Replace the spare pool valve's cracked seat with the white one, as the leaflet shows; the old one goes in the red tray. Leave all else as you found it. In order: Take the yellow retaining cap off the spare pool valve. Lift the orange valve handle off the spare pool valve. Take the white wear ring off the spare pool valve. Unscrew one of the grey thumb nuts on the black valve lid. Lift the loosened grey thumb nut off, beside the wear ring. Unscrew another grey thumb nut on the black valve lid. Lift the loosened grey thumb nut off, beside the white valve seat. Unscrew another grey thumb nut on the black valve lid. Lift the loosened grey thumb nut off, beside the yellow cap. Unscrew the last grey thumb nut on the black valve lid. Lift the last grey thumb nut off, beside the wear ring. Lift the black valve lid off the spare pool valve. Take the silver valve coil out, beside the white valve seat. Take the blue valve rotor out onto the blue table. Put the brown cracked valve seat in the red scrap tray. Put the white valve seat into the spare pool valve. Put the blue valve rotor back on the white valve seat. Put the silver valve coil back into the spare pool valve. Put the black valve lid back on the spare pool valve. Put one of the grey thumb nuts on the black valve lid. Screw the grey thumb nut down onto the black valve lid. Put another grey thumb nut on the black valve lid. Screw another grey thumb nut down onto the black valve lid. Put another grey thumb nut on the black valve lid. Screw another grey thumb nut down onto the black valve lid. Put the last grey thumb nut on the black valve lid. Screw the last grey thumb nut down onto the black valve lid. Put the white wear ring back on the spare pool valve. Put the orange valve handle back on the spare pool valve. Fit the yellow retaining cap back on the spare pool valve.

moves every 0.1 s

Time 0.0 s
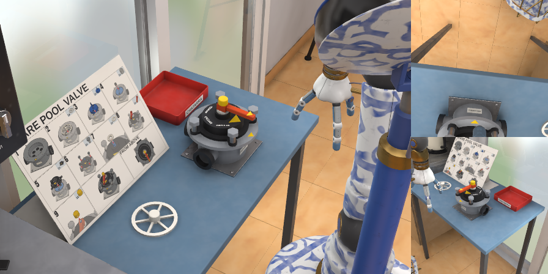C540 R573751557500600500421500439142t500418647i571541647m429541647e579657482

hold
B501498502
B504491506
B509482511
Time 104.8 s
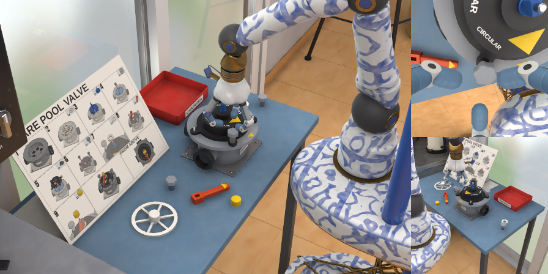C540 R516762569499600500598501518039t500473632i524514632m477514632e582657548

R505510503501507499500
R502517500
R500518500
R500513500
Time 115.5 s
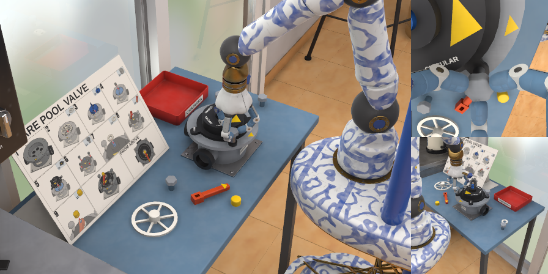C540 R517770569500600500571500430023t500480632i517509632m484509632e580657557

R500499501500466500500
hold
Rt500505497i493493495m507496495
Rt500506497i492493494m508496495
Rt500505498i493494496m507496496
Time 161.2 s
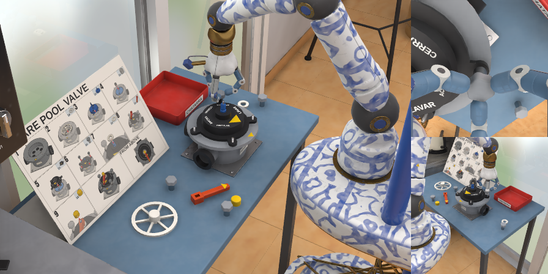C540 R509770610500600500523500597023t500481631i517511631m483509632e559666560

R499499500500441500500
R499500500499441499500
R499500500499441499500
R499500500500441500500
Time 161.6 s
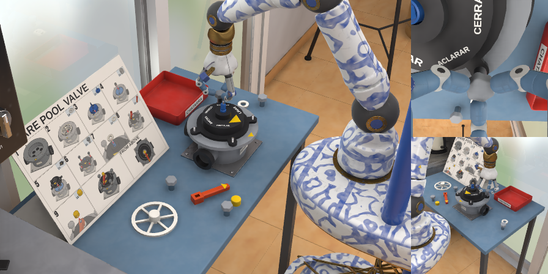C540 R509769610500600500439500579023t500481631i517510631m483509632e562665565

R500500500500441500500
R500500499500442500500
R500500499499442500500
R500500499500441499500
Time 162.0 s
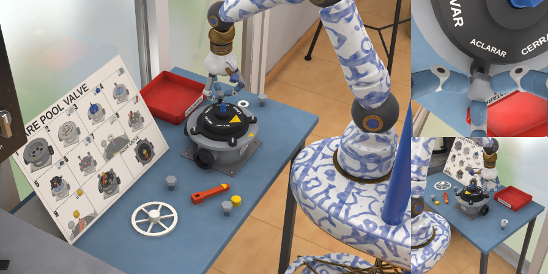C540 R509769610500600500400500502023t500481631i517510631m483509632e565664569

R500500499500441499500e502499505
R500500499500441500500
R500500499499441500500
R500500499500441499500i492493495
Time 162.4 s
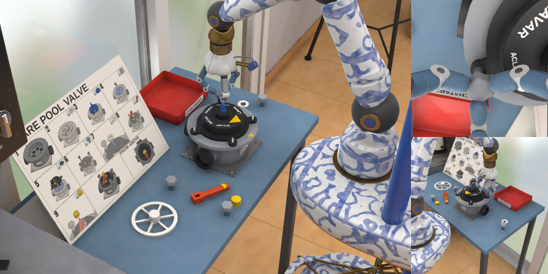C540 R508769610500600500436500423023t500480632i517510631m483509632e567664572

R500500499500442500500
R501500500500441500500
R501500500500442499500
R501500500500441499500
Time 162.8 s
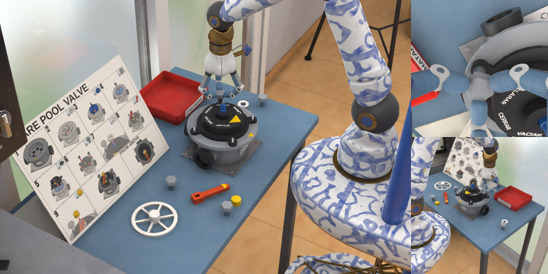C540 R508769610500600501519500402023t500480632i518509632m484509632e569664576

R501500500499445500500
R501500500499465500500
R501500501500488500500
hold
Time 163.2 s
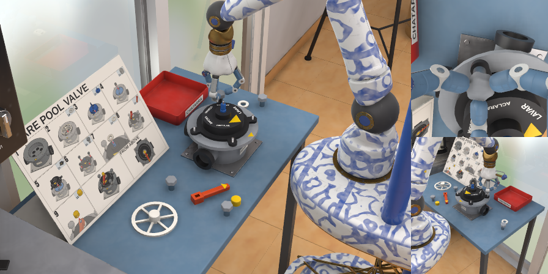C540 R508769610500600500566500425023t500480631i518509632m484509632e570664578

hold
Rt500503498i495497497m505498497
R501501501500502500500t500500499i499500500m501500500
Rt500499500i501500500m499500500
R500500500500506500500t500498500i502501500m499501500
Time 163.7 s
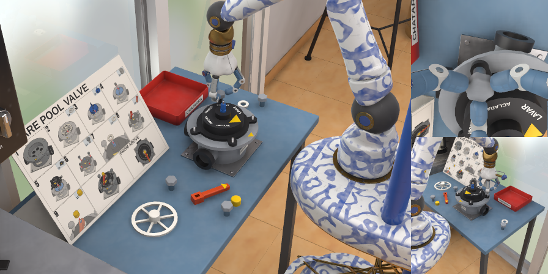C540 R508769610500600500565500424025t500479631i518510632m482509632e570664578

R500500500500526500500t500498500i502501500m499501500
R500500500500547500500t500497500i503501500m498501500
R500500500500557501500i502501500m497501500e494500490
R500500500500558501500
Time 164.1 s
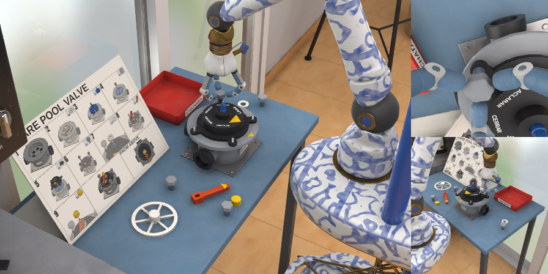C540 R509769610500600500512500401031t500476631i521511632m480511632e569664575

R500500500500559500500i501501500m498501500
R500500501500559500500t500499501m499501500
R500500500500558500500
R500499500500559500500i500501501
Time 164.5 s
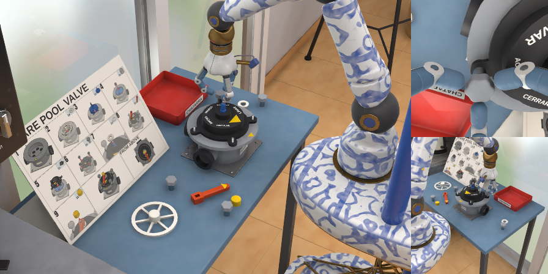C540 R509769610500600500430500428034t500475632i522512632m479512632e567664572

R500499500500558500500m499501500
R500500500500559500500
R500500500500559500500
R500500500500559500500
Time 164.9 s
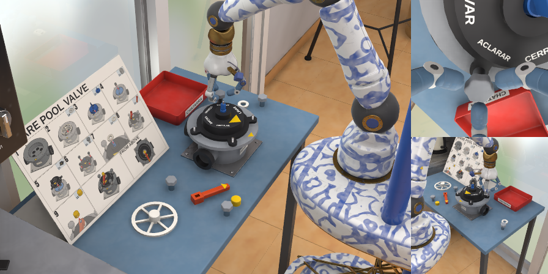C540 R508769610500600500400500509035t500475632i522513633m478513632e565664569

R500500500500558500500e493502489
R500500500500558500500
R500499500500558500500
R501499500500559500500
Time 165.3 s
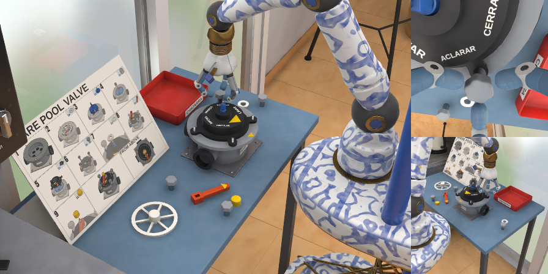C540 R508769610500600500444500583035t500475632i522513633m478513632e562665565

R500500500501558500500
R500500500501558500500
R500500500500558500500
R500500500500559500500e490505487
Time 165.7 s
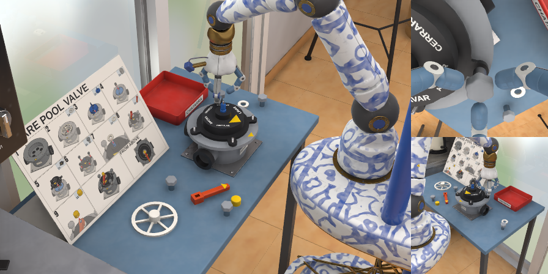C540 R509769610500600500528500596035t500475632i522513633m478513632e559666561

R500500500500558500500
R500500499500554500500t500503500i497499500m502499500
R500499500501534500500t500505500i495497500m504498500
R500500500501513500500
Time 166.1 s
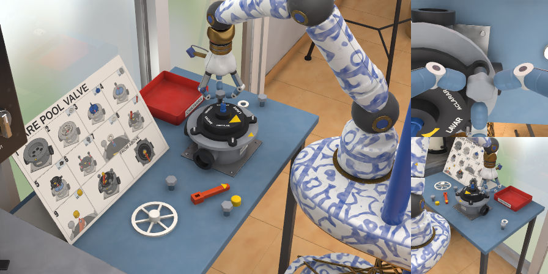C540 R509769610500600500585500553030t500477632i520512633m479512632e555668556

Rt500503500i495497499m504498500
R500500500500496500500t500503500i500500499m504498500
R500500500500475500500t500499500i498499499m501499500
R500500500500453500500t500502498i494496496m505497497
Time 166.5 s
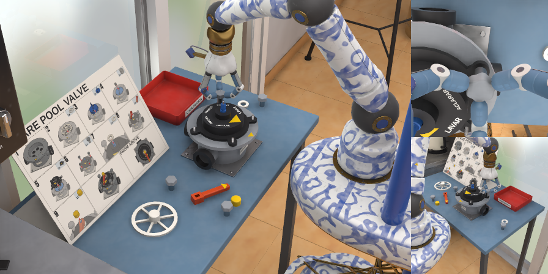C540 R508769610500600500577500563026t500480633i519511633m482510633e556668557

R500500500500443500500t500504497i490494495m508496495
R500499500500441500500t500505496i490494494m509496494
R500499500500441500500t500505497i490494494m509496494
R500499500500442500500t500505497m510496494
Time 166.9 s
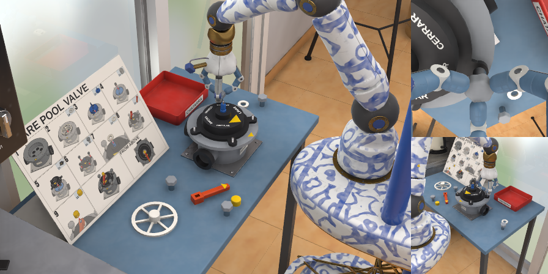C540 R509770610500600500501500600023t500480631i516510632m482509632e560665562

R500499500500441499500
R500499500500441499500i491493494e504498507
R500499500499441500500
R500499500499441500500
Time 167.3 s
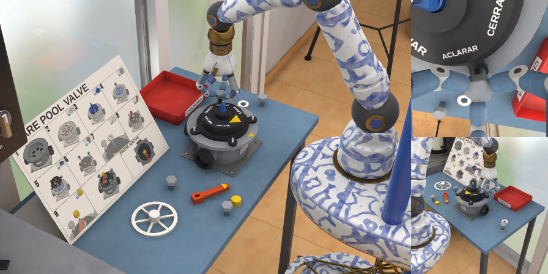C540 R509769610500600500423500564023t500480632i516510632m482509632e563664566

R500499500500441500500
R500499500500441500500
R500498500500441499500
R500498500500441499500
